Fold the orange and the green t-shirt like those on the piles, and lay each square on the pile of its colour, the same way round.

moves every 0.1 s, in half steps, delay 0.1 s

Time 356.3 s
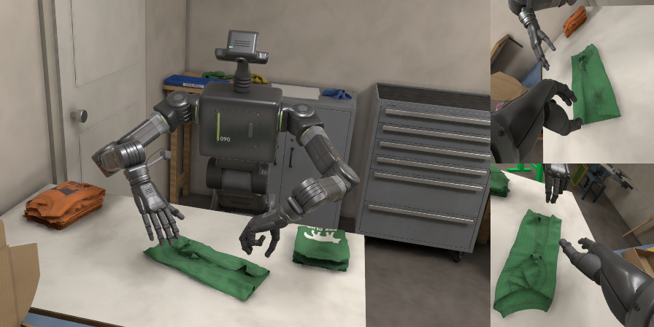C522 R451674563508599512560505420035t568591583i526637604m504644611r483631610l462612596e399654639 L522677544492599494597507477034t515478624i524428625m506429626r490460566l479461560e585647604

Rt495504498r500507493l498505494
R503498506496502500500r500506494l499504495
R509498509492504499500t497501501r500504497
R516502514486508498500t501499501r500502498
R523504519481510496500t501499500
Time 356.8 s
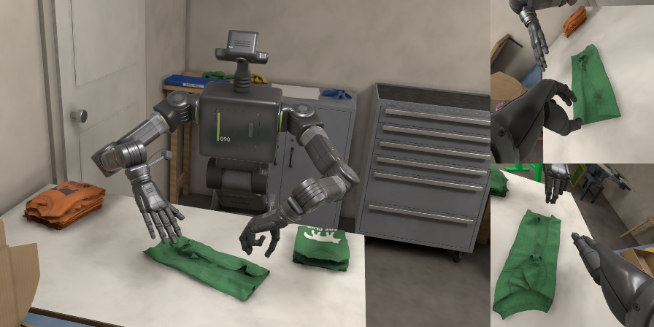C522 R452674563508599511559504420030t557604574i527644597m504654602r483644598l460622586e398655640 L522677544492599494597507477034t515478624i524428625m506429626r490460566l479461560e585647604

R525512523477514495500
R529516525473516495500t498501500
R529522525473516495500
R531526524471516493500
R531532522473516493500
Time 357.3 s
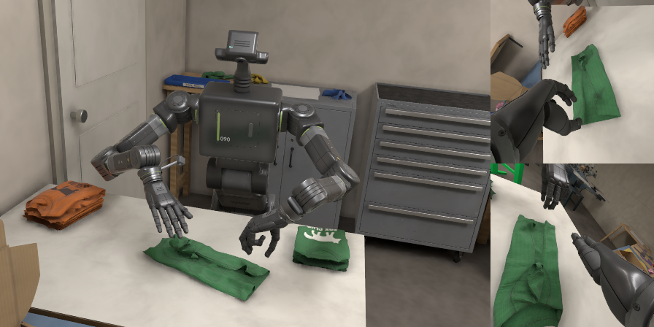C522 R459677568512599487548483414030t557604574i527644597m504654602r483645597l460623585e395664650 L522677544492599494597507477034t515478624i524428625m506429626r490460566l479461560e585647604

R533536522473516493500t501500500
R533544522475516493500
R531556520477516493500
R528562517481514494500
R524558513483512496500t498501500
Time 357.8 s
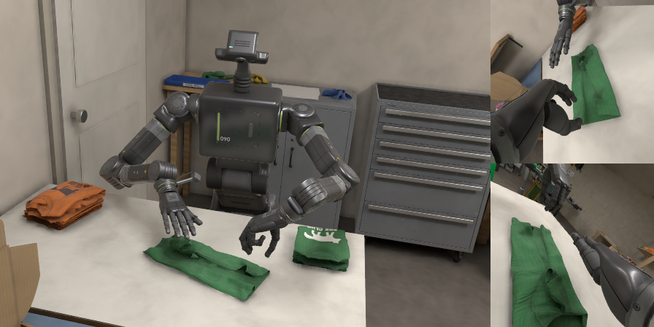C522 R467688572514592463534461414031t557603574i527644597m504654602r483645597l460623585e399679664 L522677544492599494597507477034t515478624i524428625m506429626r490460566l479461560e585647604

R517548510488508497500
R511534507492506497500
R506522503496504498500t501500500
hold
R500500502
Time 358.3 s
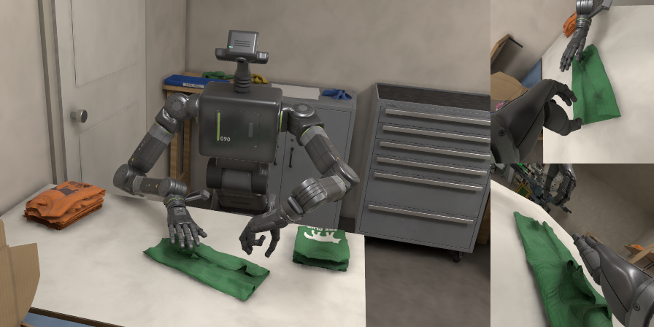C522 R471700574514587454526452416030t556604574i527644597m504654602r483645597l460623585e407689674 L522677544492599494597507477034t515478624i524428625m506429626r490460566l479461560e585647604

Rt499500500
hold
Re494496497
Re476480485
Rt497501500e458462471
Rt500501500e452450466
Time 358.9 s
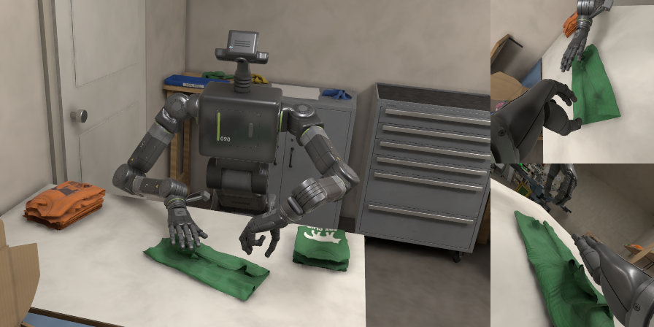C522 R471700574514588454526452416030t556603574i527644597m504654602r483645597l460623585e405687673 L522677544492599494597507477034t515478624i524428625m506429626r490460566l479461560e585647604

Rt501500500e455446463
Rt501500500e459446463
Re465446462
Rt501499500e469446463
Re473444463
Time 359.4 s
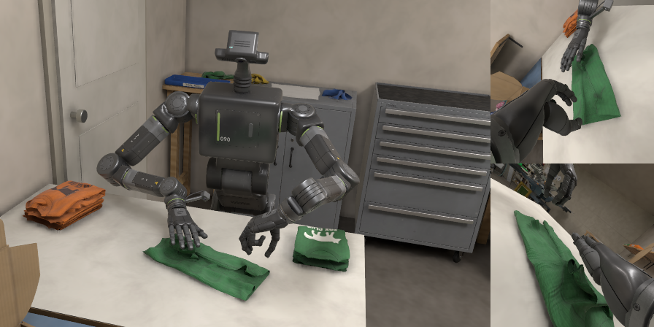C522 R471700574514587454526452416030t556604574i527644597m504654602r483645597l460623585e394674664 L522677544492599494597507477034t515478624i524428625m506429626r490460566l479461560e585647604

Rt499500500e478446464
Re484448466
hold
hold
hold
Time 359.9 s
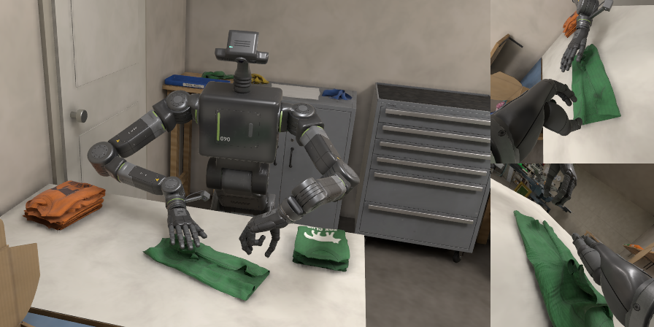C522 R471700574514587453526451417030t556604574i527644597m504654602r483645597l460623585e389662656 L522677544492599494597506477034t515478624i524428625m506429626r490460566l479461560e585646604

hold
hold
R500502502
R500506502
R500510502
R500510500
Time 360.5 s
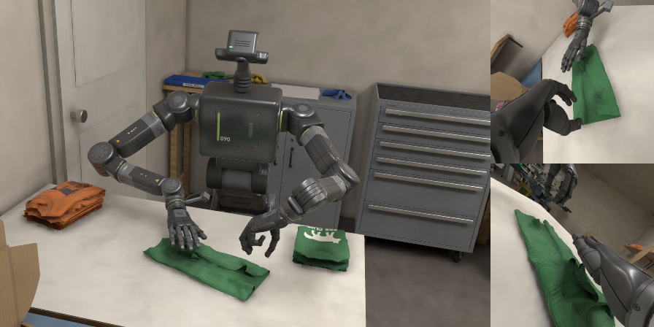C522 R471701574514588454526452416030t555604574i527644597m504654602r483645597l460623585e389662656 L522677544492599494597507477034t515478624i524428625m506429626r490460566l479461560e585647604

R500510500e502502498
R500508502e502502498
R500508502e502504500
R500510502e504506502
R502510502e504506502
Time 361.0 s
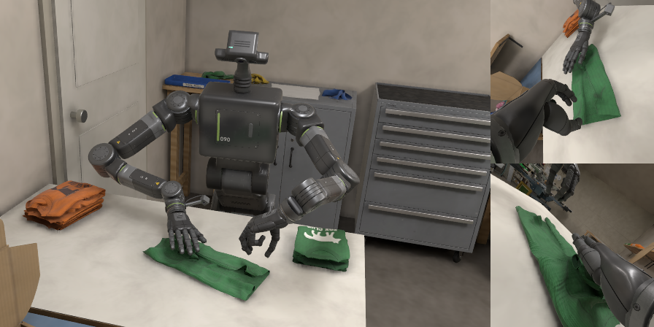C522 R471704574514587454526452416030t555604574i527644597m504654602r483645597l460623585e390663657 L522677544492599494597507477034t515478624i524428625m506429626r490460566l479461560e585647604

R502510502e504506502
R500510502e502506502
R498510502e502504502
R500506502
hold
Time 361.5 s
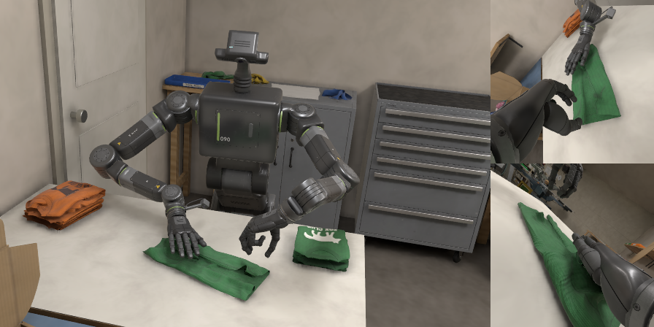C522 R471707574514588454526452416030t555604574i527644597m504654602r483645597l460623585e391665657 L522677544492599494597507477034t515478624i524428625m506429626r490460566l479461560e585647604

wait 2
R500500500
R500504500
R500508502
R500508502
R498508502
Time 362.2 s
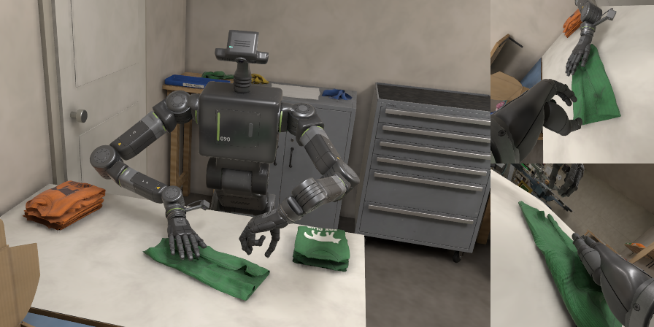C522 R471709574514588454526452416030t555604574i527644597m504654602r483645597l460623585e391665657 L522677544492599494597507477034t515478624i524428625m506429626r490460566l479461560e585647604

R498508502
R500510502
R500508500
R500508502
R500508502
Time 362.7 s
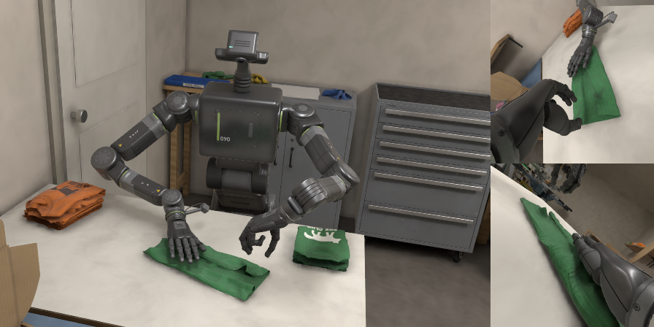C522 R471712574514588454526452416030t555604574i527644597m504654602r483645597l460623585e392667658 L522677544492599494597507477034t515478624i524428625m506429626r490460566l479461560e585647604

R502508502
R500508502
R500508502
R500508500
R500508500
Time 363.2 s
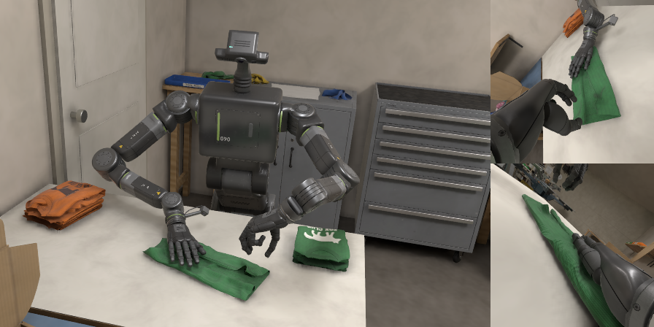C522 R471714574514588454526452416030t555604574i527644597m504654602r483645597l460623585e392668659 L522677544492599494597507477034t515478624i524428625m506429626r490460566l479461560e585647604

R500508502
R500508502
hold
hold
hold
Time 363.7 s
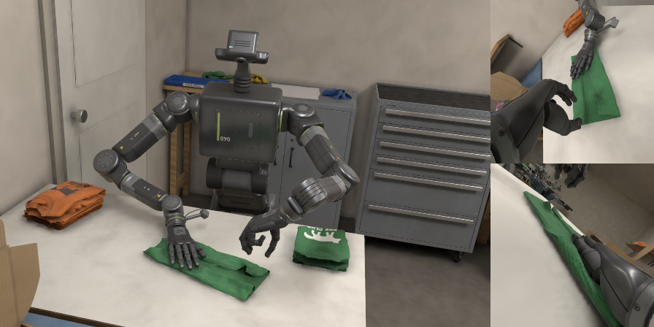C522 R471717574514588454526452416030t555604574i527644597m504654602r483645597l460623585e393670659 L522677544492599494597507477034t515478624i524428625m506429626r490460566l479461560e585647604

hold
R500488502
R500478502
R500466502e491482489
R500458502e488478487
R500450502e488476487
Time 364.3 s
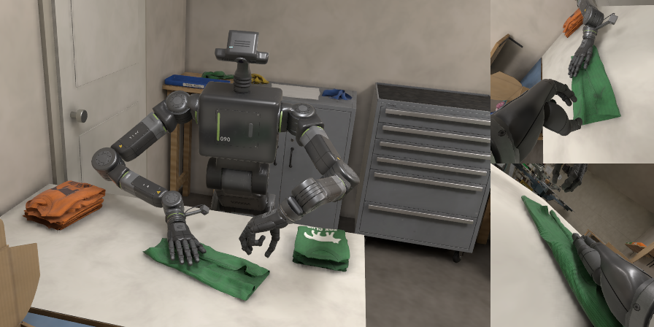C522 R471712574514587454526451417030t555604574i527644597m504654602r483645597l460623585e392668659 L522677544492599494597507477034t515478624i524428625m506429626r490460566l479461560e585647604

R500448502e489474489
R500446502e488470487
R502446500502496502500
R505448491508492503500
R506448483513488505500
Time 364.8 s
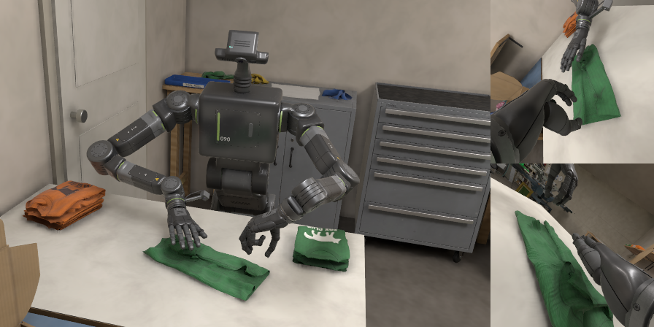C522 R472699574514588455528453416030t555604574i527644597m504654602r483645597l460623585e389660655 L522677544492599494597507477034t515478624i524428625m506429626r490460566l479461560e585647604

R506456481511488505500
R506462481508490503500
R506472485508492501500
R505478489506494501500
R501488494
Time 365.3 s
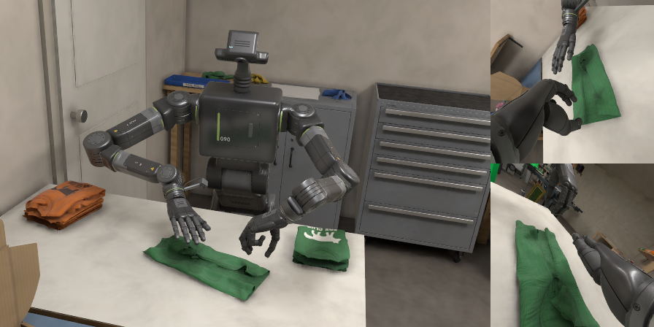C522 R473690569515592465537462415030t555604574i527644597m504654602r483645597l460623585e388649648 L522677544492599494597507477034t515478624i524428625m506429626r490460566l479461560e585647604

hold
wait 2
Rt504498501i500498502
Rt519481511i499490510m500493506r500491509l500498502
Rt522453530i498482517m501483514r502454523l502481514
Rt500424544i498473521m502467520r505410507l511438514
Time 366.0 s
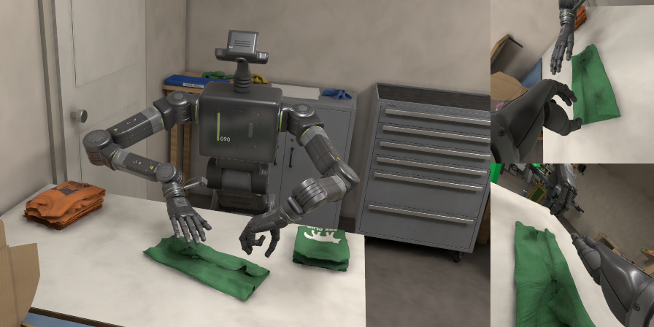C522 R473689569515593465537462415032t561600577i527641600m504652604r483643599l460622585e388648646 L522677544492599494597507477034t515478624i524428625m506429626r490460566l479461560e585647604

Rt457409541i498473518m502461517r507409467l517421486
Rt445426523r506442450l514440462
Rt457458506i499489505m500485503l510475464
Rt481480497l505497483
Rt489492498r500500494l502500494
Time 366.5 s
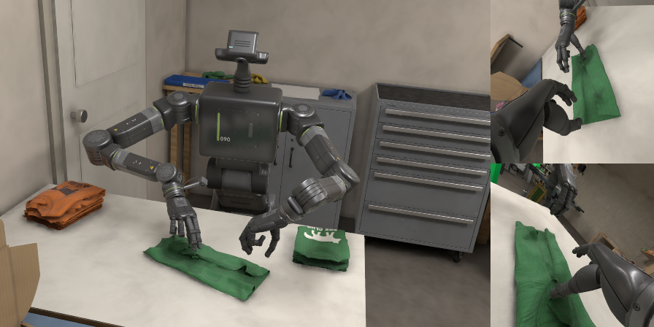C522 R473689569515593465537462415096t526496625i524608623m506608626r490540573l477539567e388648646 L522677544492599494597507477034t515478624i524428625m506429626r490460566l479461560e585647604

R502494502502498502500t493505500i500490502m500494500r500500496l501501496 Lt500499500i500499501m500501500
R504486500504496502500t495512501i500485502m500488500 L502498504t500492499i500502500m500504499r500500499l500500499
R507478495506496503500t498514501i500486501m500489500 L505498505t500498500i500501500m500502500r500500501l500499500
R511470491511494507500i500490499m500489499 L505498507t500495499i500503499m500503499r499500500l500499500
R516470486513490508500i500491499m500489500 L507498509t500502500i500502500m500499500r500500501l500500501
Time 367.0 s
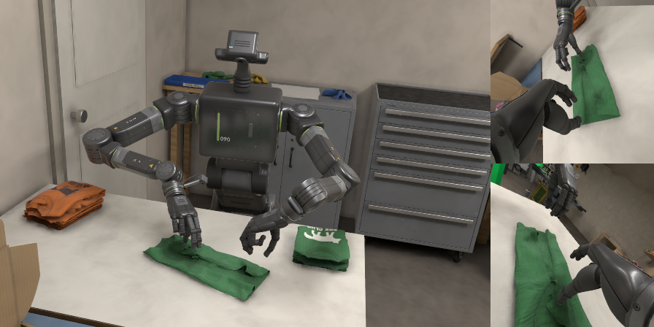C522 R474687568515594468540465415081t515498624i524592626m506597626r490540567l478539560e389645645 L523677545492599494597506477028t515474624i524429625m506431625r490460565l479461559e585647604

R519474477515486508500i500490500m500488500 L509498511500502498500
R525482473513486506500t500501498i500487500m500488500e527456458 L509498511502504498500
R526484469509486505500t500507499i500488500m500488500 L507498511502506498500
R524490469504488503500t500510500i500489500m500488500 L507500509502506498500
R524492469504488503500t500511500i500495500m500490500 L507500511502506496500
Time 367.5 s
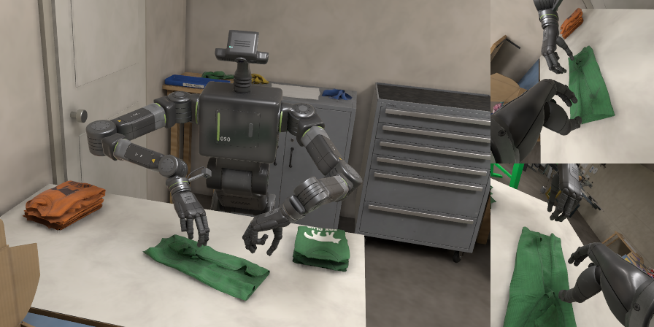C522 R479682562511597481551478417057t515506625i524576625m506579625r490540566l478539560e395634635 L525677547493600495597505474029t515475624i524431625m506431625r490460566l479461560e587647605

R524492469504490503500t500511500i500497500m500495500 L507500511502504496500
R524492467504490503500t500511500m500497500 L507500509502504498500
R524494467504490503500t500502499i500497499m500497499r500500499l501500499 L507502509502504498500
R524494467502490504500t501512498i499492499m500492498r500500497l501500498 L507502509502504498500
R524494469502490504500t500503500i500500501m501500500r500500499l500500499 L505504509502504498500
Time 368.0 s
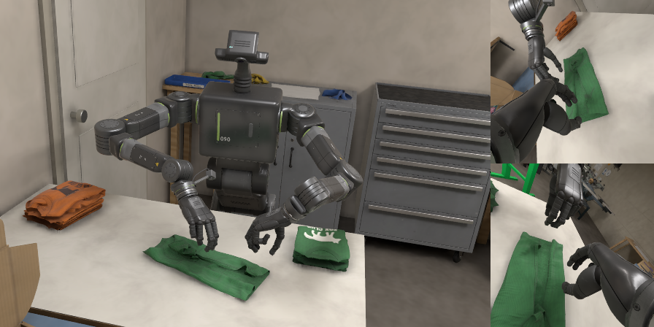C522 R485680555510598486559483421034t515521625i524570625m506570625r490540566l478539560e404630627 L526678549495600496596504471029t515475624i524431625m506431625r490460566l479461560e588647605

R524494469504490503500t500509499i500498500m500498500 L505504509502504498500
R524496469504490502500t499498501i501504500m500504501r500500502l500500501 L505504509502506498500
R524496469504490502500r500500501 L505504509502506498500
R526498469504490503500 L503504512502504498500
R529496470505488505500 L503506512502504496500
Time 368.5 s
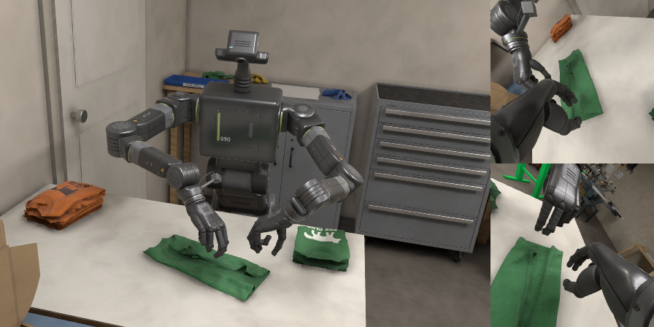C522 R492680545508599491567488427027t515526624i524568625m506568625r490540566l479539559e414630620 L528680551497600498594502466029t515475624i524431625m506431625r490460566l479461560e588647605

R531496474503488506500 L503508512502506496500
R531498476502488504500 L501510512502506498500
R532504480504490503500 L498512514502506498500
R530512484504492503500 L496516515502506498500
R529522486502492504500 L492520513500506500500
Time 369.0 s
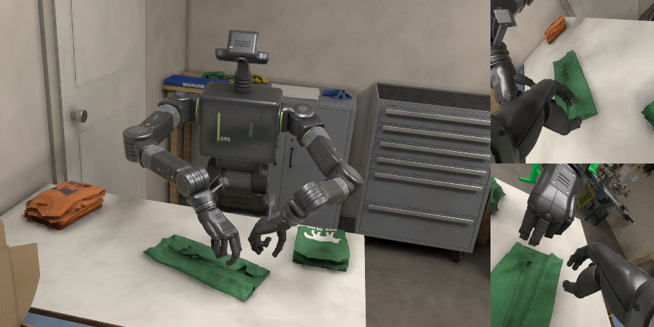C522 R500680538505600496575494434030t515525624i524569625m506569625r490540566l479539560e429630615 L529683554500600500592500462029t515475624i524431625m506431625r490460566l479461560e588648606

R525526489502492504500 L489522511
R523528491500494504500 L489522511500504500500
R521530493500496504500 L489524511500504500500
R519530494500496502500 L487524512500504500500
R518526496502496502500 L487520510
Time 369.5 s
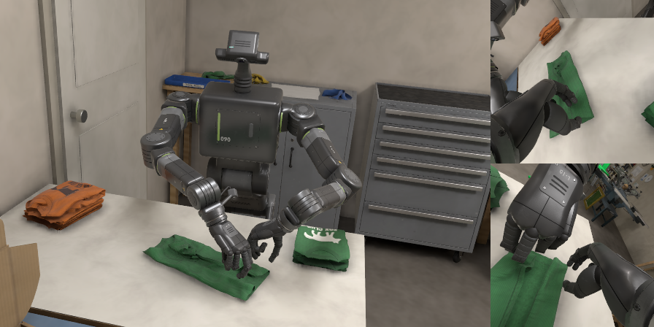C522 R507688534501600499579498439030t515525624i524569625m506569625r490540566l479539560e443634613 L527689556500600500591500458029t515475624i524431625m506431625r490460566l479461560e587652607

R514522498502496502500 L489516509500502500500
R508514501 L493512507
R504508502500498500500 L495506505
hold
hold
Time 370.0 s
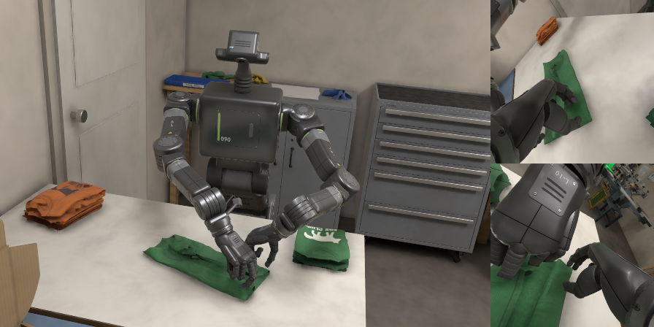C522 R510693533500600500581500441030t515525624i524569625m506569625r490540566l479539560e452637613 L525694558500600500590500457029t515475624i524431625m506431625r490460566l479461560e586654608

hold
hold
hold
R497496504
hold
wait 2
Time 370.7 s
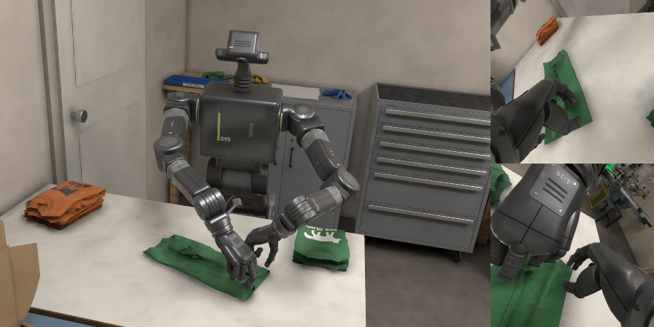C522 R510693533500600500581500441030t515525624i524569625m506569625r490540566l479539560e452637613 L525694558500600500590500457029t515475624i524431625m506431625r490460566l479461560e586654608

R498500502 L498498502
R498512504 L496510502498502498500
R498524504498500500500 L493522505
R500532504 L491530507
R500530504 L493530509
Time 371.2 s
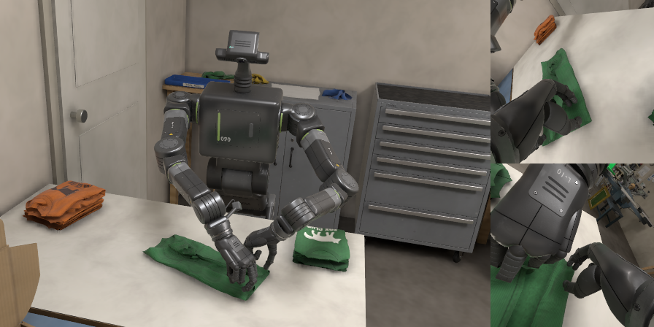C522 R510697533500600500581500441030t515525624i524569625m506569625r490540566l479539560e453638613 L524697558500600499590500456029t515475624i524431625m506431625r490460566l479461560e586655608

R500520504 L497520506
R498510504 L498508502
R498506504 L498504502
L498506502i500499500
R498504504i499501501 L498506502m500500501
